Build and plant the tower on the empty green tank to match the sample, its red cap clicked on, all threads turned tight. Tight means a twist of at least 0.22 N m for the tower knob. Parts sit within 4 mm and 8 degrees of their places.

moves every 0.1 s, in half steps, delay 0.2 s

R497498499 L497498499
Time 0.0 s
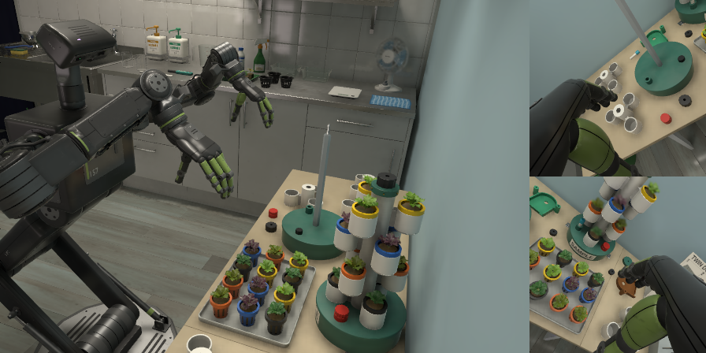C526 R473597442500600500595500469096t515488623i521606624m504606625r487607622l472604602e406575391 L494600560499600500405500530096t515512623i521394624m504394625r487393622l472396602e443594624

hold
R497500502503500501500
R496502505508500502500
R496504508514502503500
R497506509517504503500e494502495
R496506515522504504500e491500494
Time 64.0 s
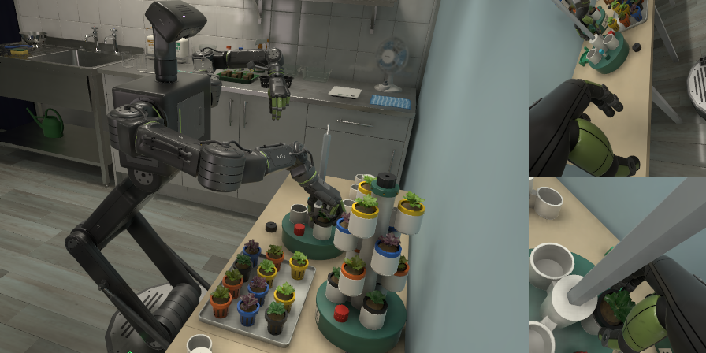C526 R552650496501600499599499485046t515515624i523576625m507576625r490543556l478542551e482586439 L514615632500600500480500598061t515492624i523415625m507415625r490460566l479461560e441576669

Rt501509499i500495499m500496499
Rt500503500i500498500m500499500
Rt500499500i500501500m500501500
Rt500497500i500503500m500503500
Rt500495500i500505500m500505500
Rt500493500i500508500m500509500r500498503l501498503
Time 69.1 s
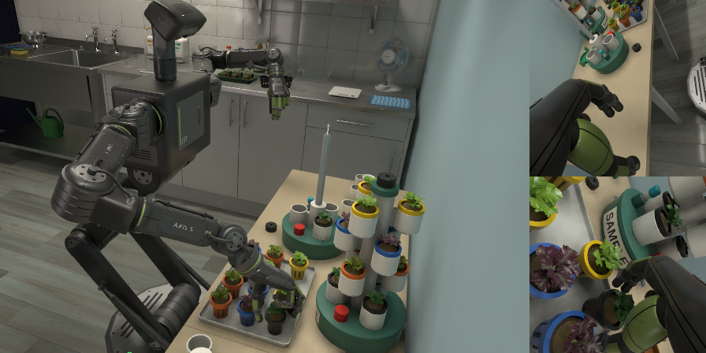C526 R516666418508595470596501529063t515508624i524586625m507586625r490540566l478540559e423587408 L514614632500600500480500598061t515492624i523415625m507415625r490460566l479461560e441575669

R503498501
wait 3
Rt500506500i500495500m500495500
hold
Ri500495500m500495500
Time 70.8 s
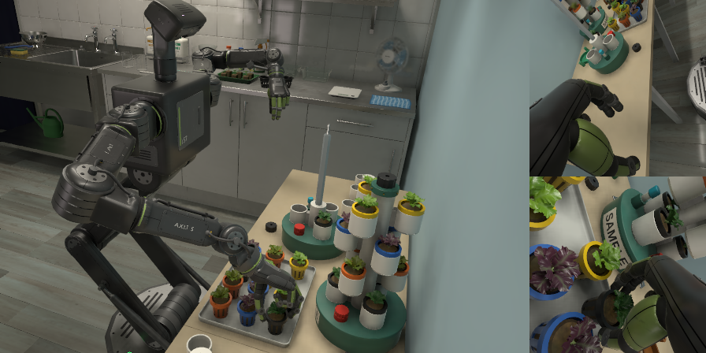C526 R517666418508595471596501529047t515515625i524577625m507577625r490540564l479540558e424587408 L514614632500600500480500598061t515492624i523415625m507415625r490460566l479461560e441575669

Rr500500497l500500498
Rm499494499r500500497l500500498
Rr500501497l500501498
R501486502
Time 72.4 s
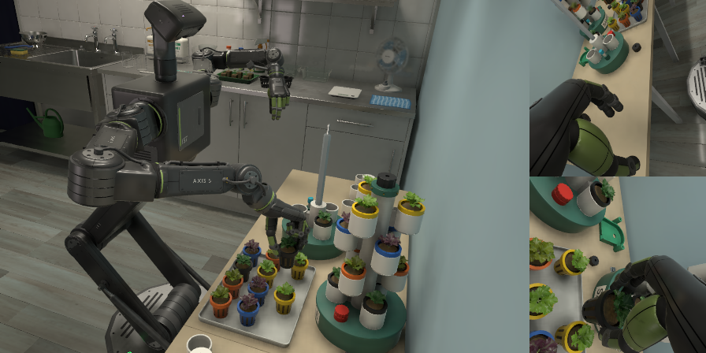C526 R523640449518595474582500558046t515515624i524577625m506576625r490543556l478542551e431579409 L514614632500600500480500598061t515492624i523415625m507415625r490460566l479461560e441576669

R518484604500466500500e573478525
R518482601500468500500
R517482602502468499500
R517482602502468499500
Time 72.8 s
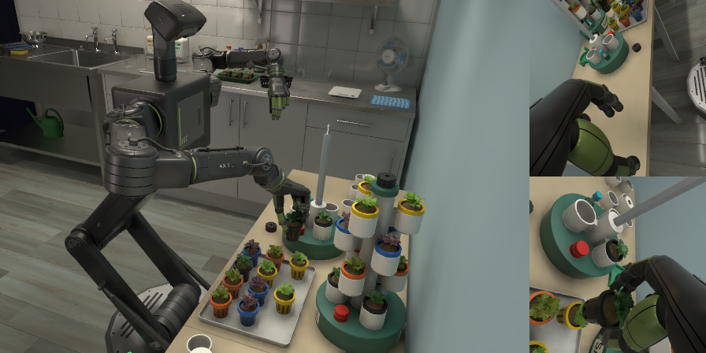C526 R527636472524595480565500576046t515515624i524577625m506576625r490543556l478542551e447576413 L514615632500600500480500598061t515492624i523415625m507415625r490460566l479461560e441576669

R517482600502468499500
R517484600502468499500e570488549
R517488602502468499500
R515504586502472499500
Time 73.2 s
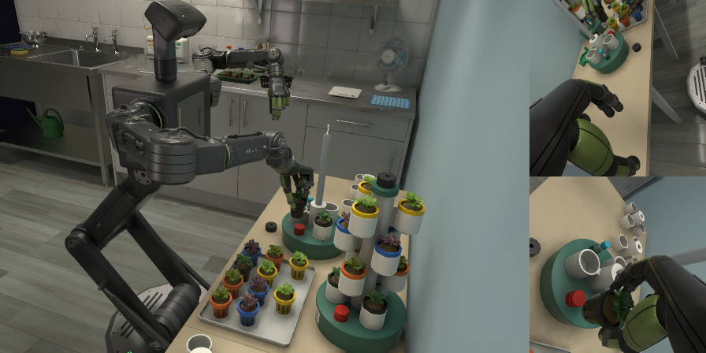C526 R532633495528595486544500590046t515515624i524577625m506576625r490543556l478542551e463574422 L514615633500600500480500598061t515492624i523415625m507415625r490460566l479461560e441576669

R508532555500482500500
R502536528500492500500
R498518508502496499500
hold
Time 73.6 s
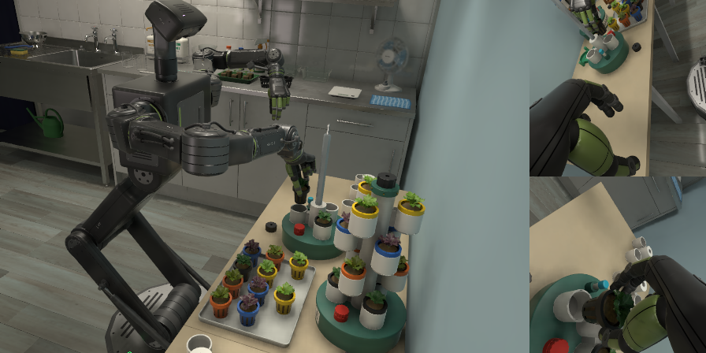C526 R535635514530595491526501597046t515515624i524577625m506576625r490543556l478542551e476575432 L514615633500600500480500598061t515492624i523415625m507415625r490460566l479461560e441575669

hold
R499498498
R499506498499500503500
R500520500500500507500
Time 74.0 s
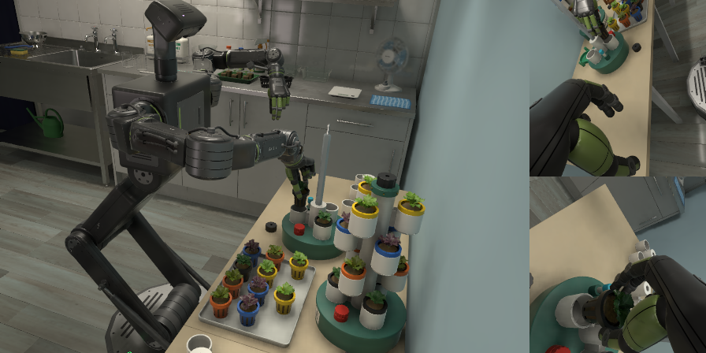C526 R536637515530595493524500597046t515515624i524577625m506576625r490543556l478542551e477577433 L514614632500600500480500598061t515492624i523415625m507415625r490460566l479461560e441575669

R500528500500500507500
R499528498
R498528497e506510505
R496528498e505506504 Le500502500
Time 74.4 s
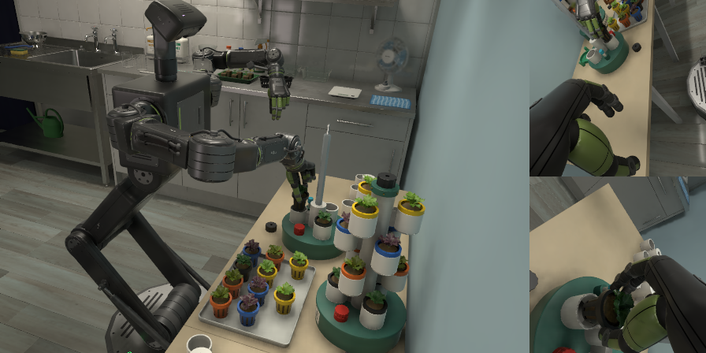C526 R536641516527596492524501597046t515515624i524577625m506576625r490543556l478542551e478579434 L514615633500600500480500598061t515492624i523415625m507415625r490460566l479461560e441575669

R497526499
R496530498
R499516498
R499508498i498493499m501495499
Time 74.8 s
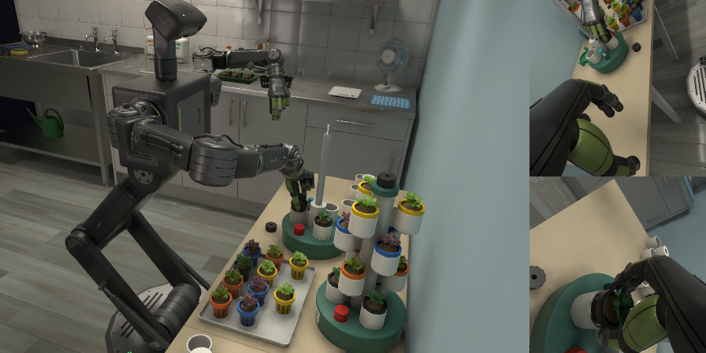C526 R535648515526596492524501597046t515515624i524577625m506576625r490543556l478542551e479582435 L514615632500600500480500598061t515492624i523415625m507415625r490460566l479461560e441576669

hold
hold
hold
R498500497
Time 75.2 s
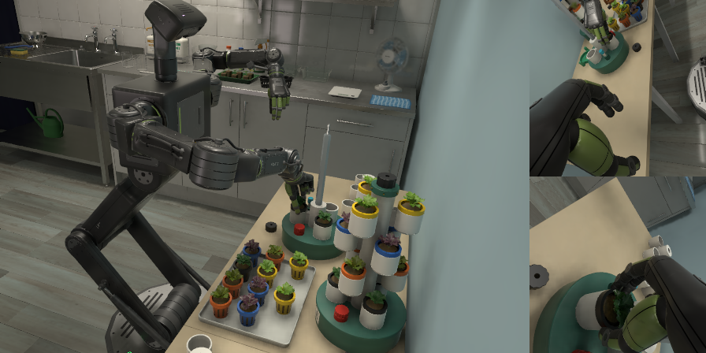C526 R535650515527596492524501597046t515515624i523577625m507576625r490543556l478542551e479583435 L514615633500600500480500598061t515492624i523415625m507415625r490460566l479461560e441576669

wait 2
Rt501509499i499495499m500496499
Rt500503500i500498500m500499500
Rt500499500i500501500m500501500
R498498497t500497500i500503500m500503500
Rt500495500i500505500m500505500
Rt500493500i500508500m500509500r500498504l501498502
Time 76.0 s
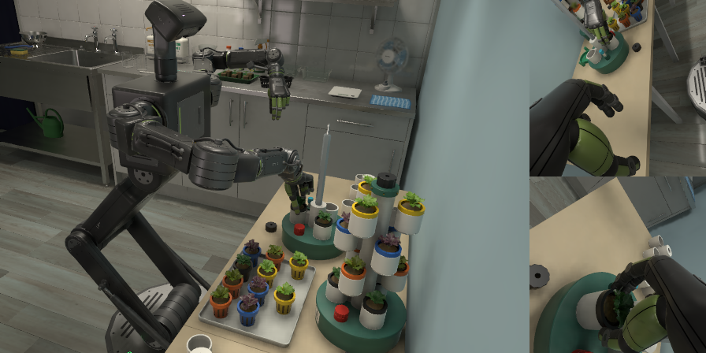C526 R535651515527596492524501597048t515515624i523578625m507577625r490543556l478542551e479583435 L514615632500600500480500598061t515492624i523415625m507415625r490460566l479461560e441576669

Ri500506500m500507500r500499503l500499503
Rt500497500i500503500m500504500r500498507l501498506
Rr500500504l500499504
Rm500499500r500500504l500500502
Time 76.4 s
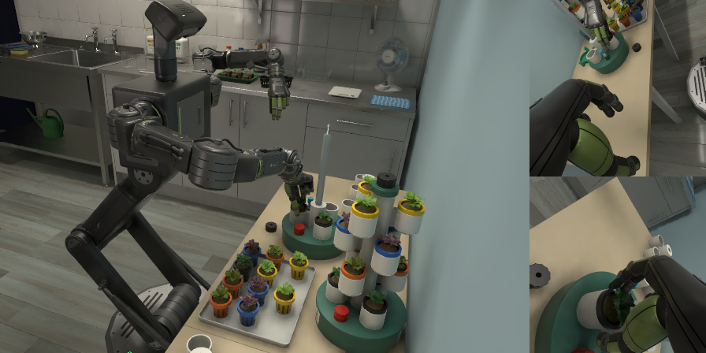C526 R535651515527596492524501597063t514508624i523586625m507586626r490542559l478540553e479583434 L514615632500600500480500598061t515492624i523415625m507415625r490460566l479461560e441576669

R499494498r500500502l500500502
R499474498r500500502l501499503
R498448497r500500502
R491426487500498500500r500499501
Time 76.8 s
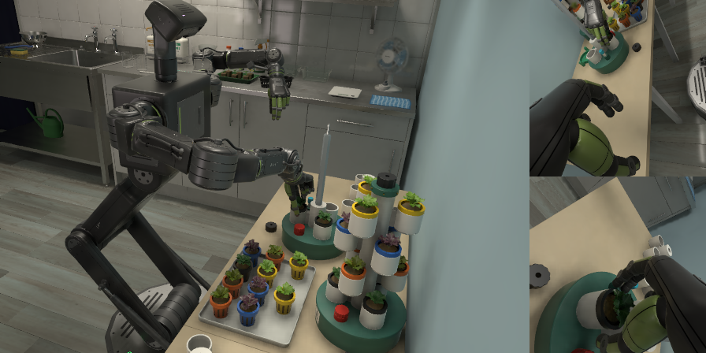C526 R535650515527596492524501597064t514507624i523586625m507586625r490541564l478540557e479583434 L514615632500600500480500598061t515492624i523415625m507415625r490460566l479461560e441576669

R484418472499494503500r500499501
R465442449500484507500
R450476427502476511500
R443502416501474512500e438522448
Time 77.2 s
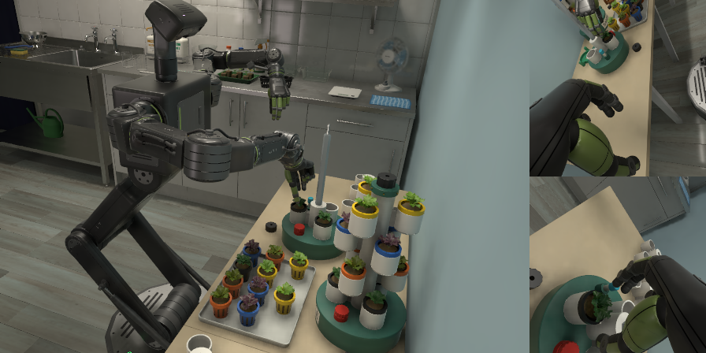C526 R533636513526596493522501598064t514507624i523586625m507586625r490540565l479539560e475577431 L514615633500600500480500598061t515492624i523415625m507415625r490460566l479461560e441576669

R441514414501474512500e437522454
R441520417499474513500e442526462
R439520418499472513500e444524468
R441520417497472514500e448516473
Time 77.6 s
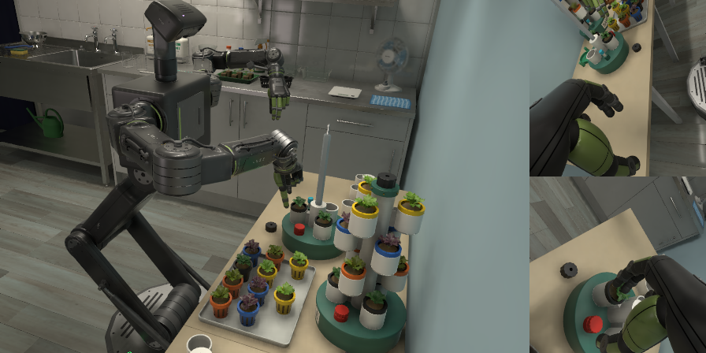C526 R521634496519598499503501600064t514507624i523586625m507586625r490540566l479539560e462580420 L514615632500600500480500598061t515492624i523415625m507415625r490460566l479461560e441576669

R441522417497474514500e449510479
R441520417497474514500
R441524417497472514500
R445538423496474512500
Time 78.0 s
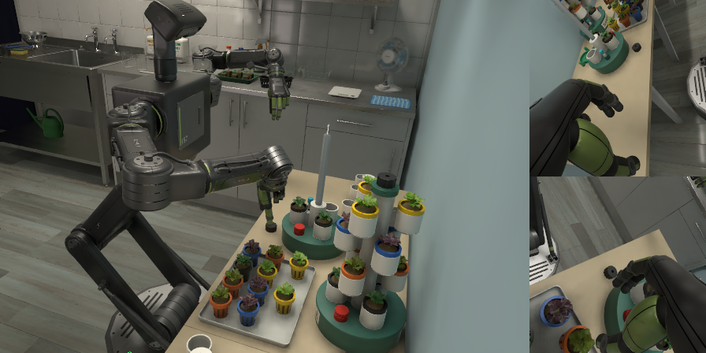C526 R508638479510599501483500599064t514507624i523586625m507586625r490540566l479539560e449584414 L514615633500600500480500598061t515492624i523415625m507415625r490460566l479461560e441576669

R454554437495480511500
R471564461496488508500
R489562483e504518502
R498540497e507510503
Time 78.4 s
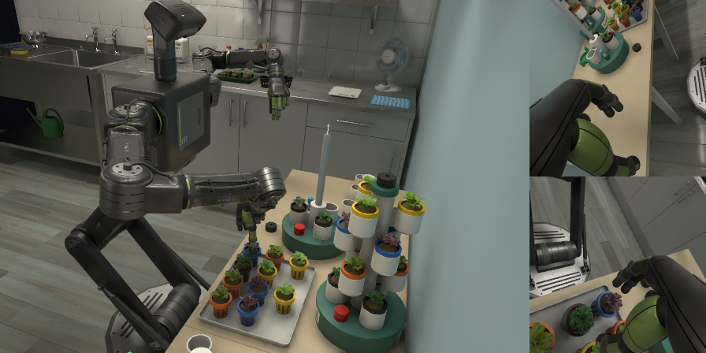C526 R496646464502600501465500594064t514507624i523586625m507586625r490540566l479539560e441588411 L514614632500600500480500598061t515492624i523415625m507415625r490460566l479461560e441576669

R500514500500500500500e500502500
hold
hold
R501516502
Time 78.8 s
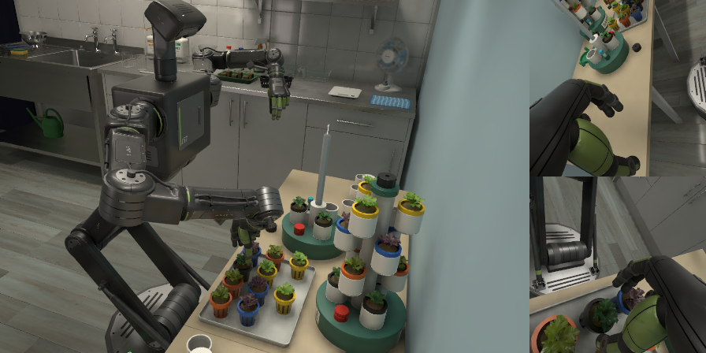C526 R495655462500600500463500593064t514507624i523586625m507586625r490540566l479539560e442590411 L514614632500600500480500598061t515492624i523415625m507415625r490460566l479461560e441576669

R502532503
R502536503
R501532502
R500528500
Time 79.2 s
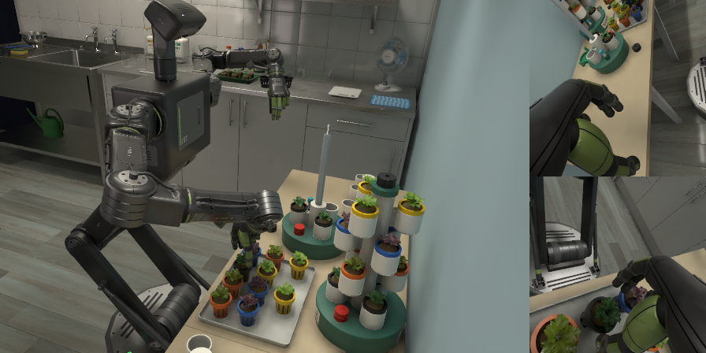C526 R495658462500600500463500593064t514507624i523586625m507586625r490540566l479539560e443592412 L514615632500600500480500598061t515492624i523415625m507415625r490460566l479461560e441576669

R499526498
R499516498
hold
hold
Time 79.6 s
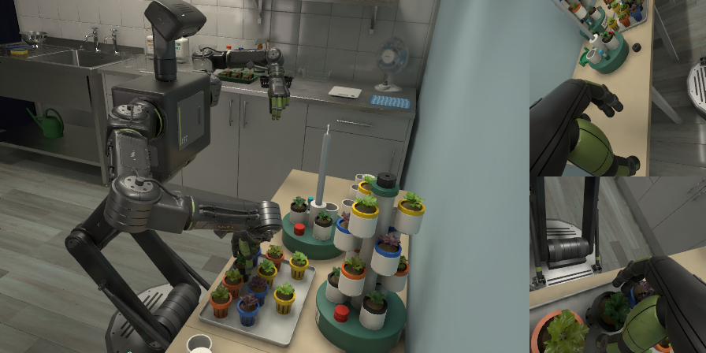C526 R495665462500600500463500593064t514507624i523586625m507586625r490540566l479539560e444595412 L514615632500600500480500598061t515492624i523415625m507415625r490460566l479461560e441576669

hold
Rt501505500i500495500m500495500
R500498500500498500500
Rt500505500i500495500m500495500
Rt500505500i500495500m500495500
Ri500495500m500495500
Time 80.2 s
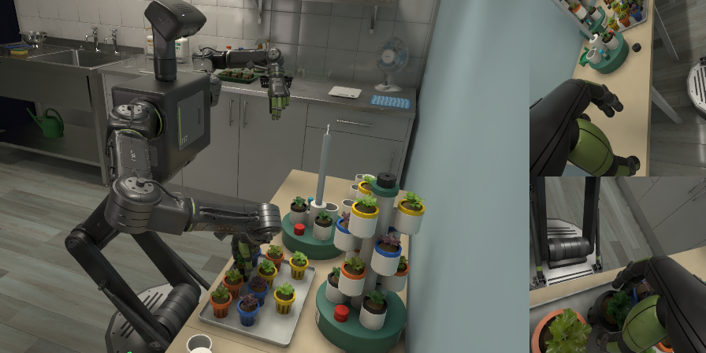C526 R495666463500600500463500593057t515511624i523583625m507582626r490540566l479539560e444595412 L514615632500600500480500598061t515492624i523415625m507415625r490460566l479461560e441576669

Rt500504500i500495500m500495500
Rt500499500i500495500m500499500
Rt500502500i500499500m500499499
Rt500508500i500499500m500497499r500500499l500501499
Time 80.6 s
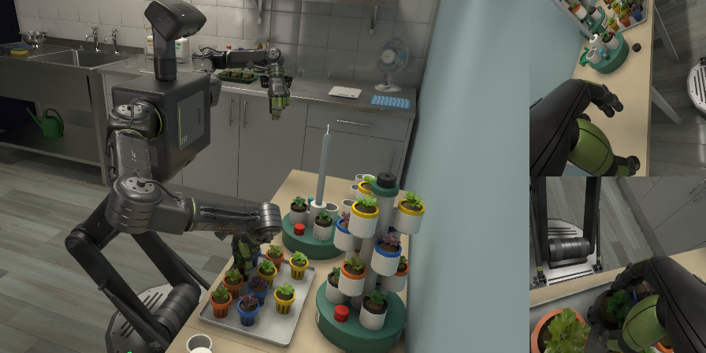C526 R495666463500600500462500593048t515514624i524577625m507577626r490540566l479539560e444595412 L514615632500600500480500598061t515492624i523415625m507415625r490460566l479461560e441576669

Rt501513499i500497500m500495499r500500497l501500497
Rm500494499l501500497
Rt501512498i499493499m500492498r500500497l501500497
Rt501512498r500500497l501500497
hold
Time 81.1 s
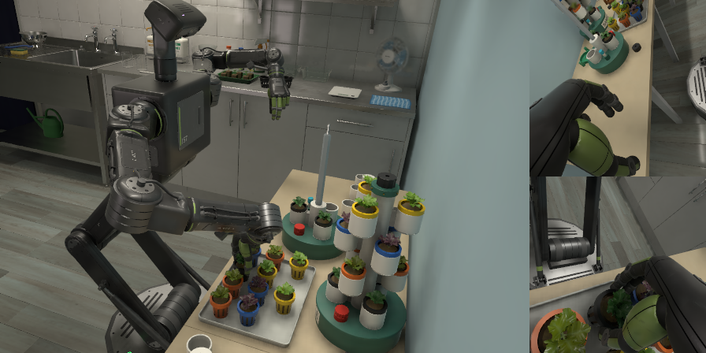C526 R495666463500600500462500593047t515515625i524577626m507577625r490540563l479539557e444595412 L514615632500600500480500598061t515492624i523415625m507415625r490460566l479461560e441576669

Rr500500497l500500498
hold
R498484497r500501497l500501498
R497460495
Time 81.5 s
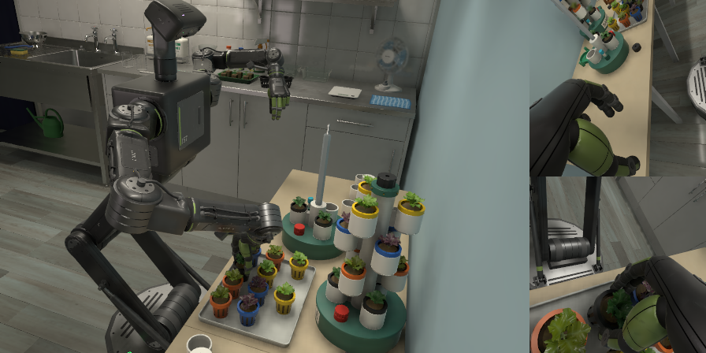C526 R495666463500600500462500593046t515515624i524576625m507576625r490540560l479539554e444595412 L514615632500600500480500598061t515492624i523415625m507415625r490460566l479461560e441576669

R501432497500502500500e491470494
R506410501500504500500r499501499l500501499e494460495
R524408508500508500500
R551422521500516500500
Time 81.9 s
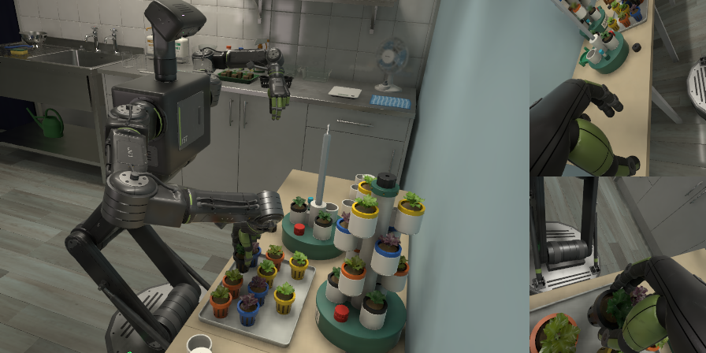C526 R495655462500600500463500593046t515515624i524576625m507576625r490541557l479540552e443591412 L514614632500600500480500598061t515492624i523415625m507415625r490460566l479461560e441576669

R573436533500524500500r500501499l500501499
R585450536501526502500
R589456538501528502500e561480529
R589458538502530499500e560478532
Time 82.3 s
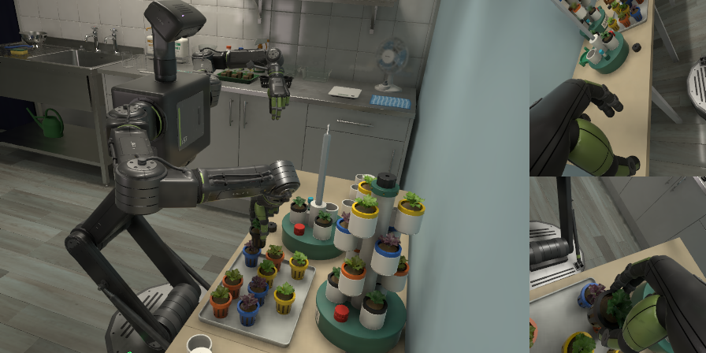C526 R507639467500600500476500597046t515515624i524576625m507576625r490542556l478541551e448585413 L514614632500600500480500598061t515492624i523415625m507415625r490460566l479461560e441576669

R588458537501530497500e561478536
R590458536500530500500e559478540
R589460534500530500500e559480544
R590458533501532497500e552480544
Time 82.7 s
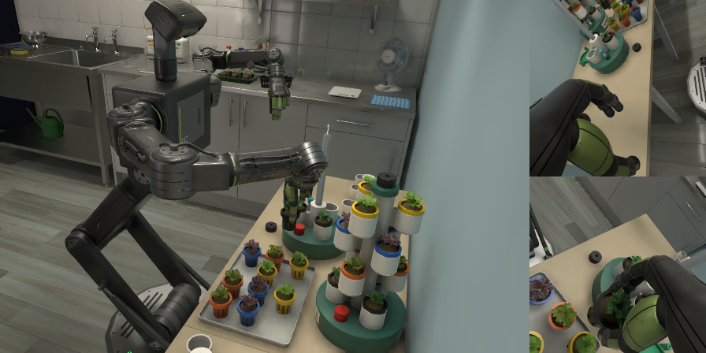C526 R527630476500600500498500600046t515515624i524576625m507576625r490542556l478542551e462581420 L514615632500600500480500598061t515492624i523415625m507415625r490460566l479461560e441576669

R589462534501532497500e554478550
R588464537500532500500
R578476551500524500500
R561494572501512497500
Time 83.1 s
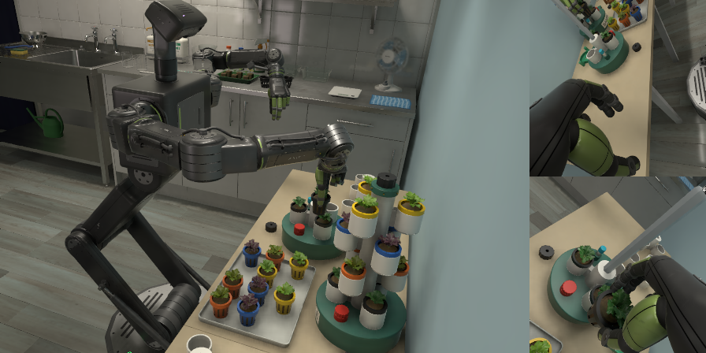C526 R547621484499600500522500598046t515515624i524576625m507576625r490542556l478542551e475576431 L514615632500600500480500598061t515492624i523415625m507415625r490460566l479461560e441576669

R538514588501500497500e547504565
R518528594499490498500e541512564
R505538593499486498500e536522560
R500546592502484499500e532524561
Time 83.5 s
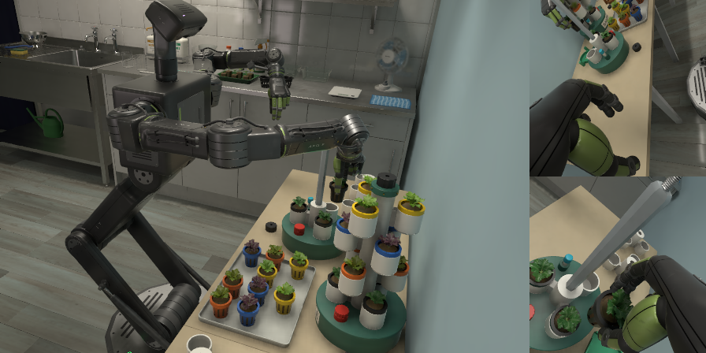C526 R560622500499600500528500596046t515515624i524576625m507576625r490542556l478542551e486576445 L514615632500600500480500598061t515492624i523415625m507415625r490460566l479461560e441576669

R497552574502486499500
R497558546502490499500
R496546519
R496520505500498500500
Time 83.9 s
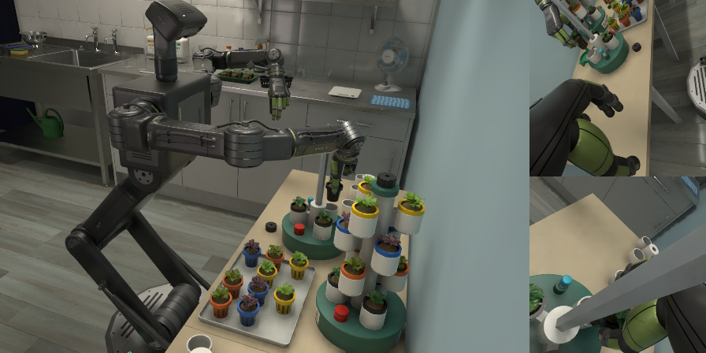C526 R561633518500600500518500598046t515515624i524576625m507576625r490542556l478542551e493581458 L514615633500600500480500598061t515492624i523415625m507415625r490460566l479461560e441576669

hold
Rm500494499r500501499
hold
hold
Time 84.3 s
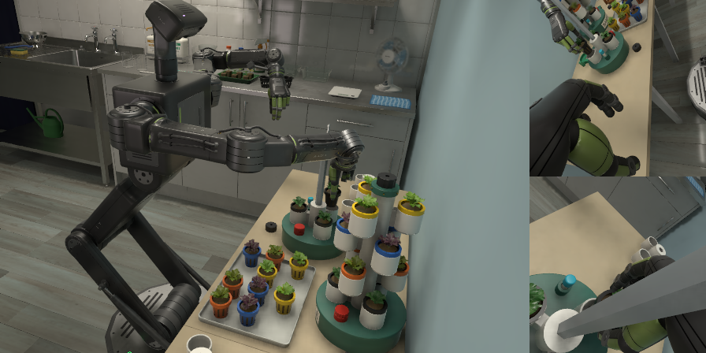C526 R560637520499600500516500599046t515515624i524576625m507576625r490542556l478542551e494585460 L514615632500600500480500598061t515492624i523415625m507415625r490460566l479461560e441576669

hold
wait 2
R497510502
R498522504501500502500
R497528502
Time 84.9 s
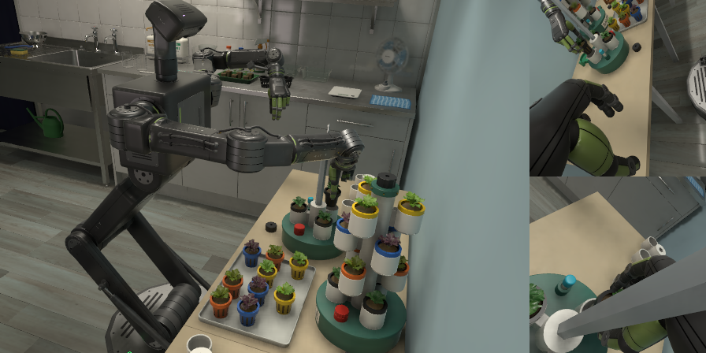C526 R560637520499600500516500599046t515515624i524576625m507576625r490543556l478542551e494585460 L514615632500600500480500598061t515492624i523415625m507415625r490460566l479461560e441576669

R497526499
R498526497
R498526497
R497524499
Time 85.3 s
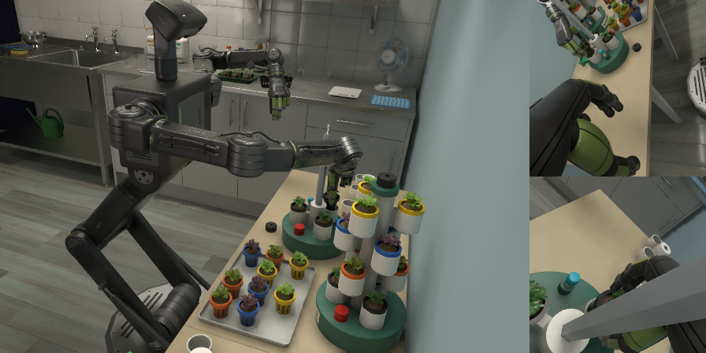C526 R560643521499600501516500599046t515515624i524576625m507576625r490543556l478542551e494588461 L514615632500600500480500598061t515492624i523415625m507415625r490460566l479461560e441576669

R497524499
R497514499
hold
hold
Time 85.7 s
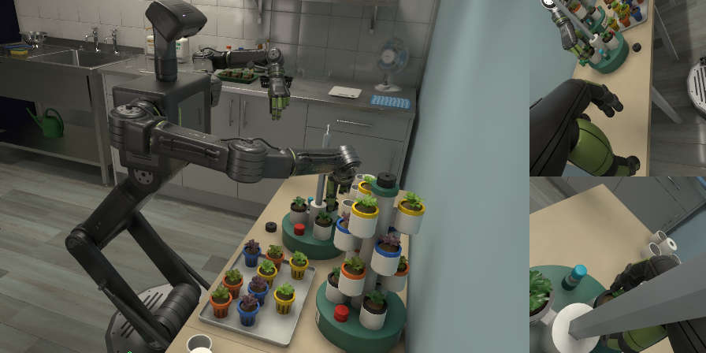C526 R560649520498600501516500599046t515515624i524576625m507576625r490543556l478542551e494592462 L514615632500600500480500598061t515492624i523415625m507415625r490460566l479461560e441576669

hold
Rt500506500i500497500m500497500 L525506473501492504500
Rt500499500i500499500m500499500 L556516447498482511500
Rt500498500i500502500m500502500 L574520430496478512500
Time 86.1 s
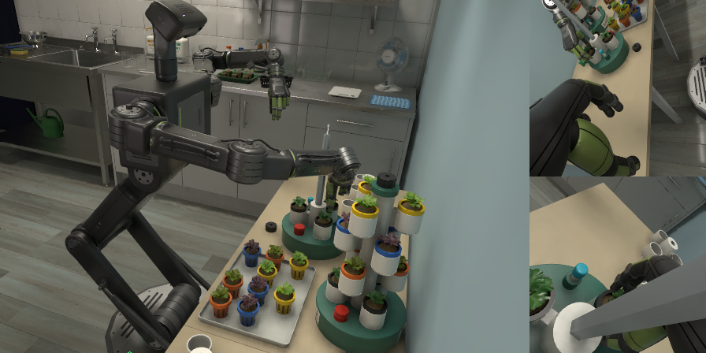C526 R560650521499600501516500599046t515515624i524576625m507576625r490543556l478542551e494592462 L515615632499600500479500598061t515492624i523415625m507415625r490460566l479461560e441576669

R499494498t500496500i500504500m500504500 L579522427495476513500
R499472498t500493500i500509500m500510500r500499502l500499501e499480498 L580522426495476513500
R498442497t500495500r500498506l500498505e498464494 L579522427495476513500
R497418485502502499500i500504500m500505500r500499504l500499504e496456483 L577520428493476512500
